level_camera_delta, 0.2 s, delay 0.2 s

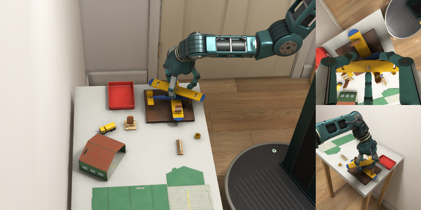R 112 1273 1244, 0 100 0, 60 0 -80, 65, tips 0 -41 152, 35 20 152, -35 20 152. Base. Camera 1362, 3 74 67, 100 -4 0

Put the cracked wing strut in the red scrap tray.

R499493499500500500501t500500501i501501501m499500500
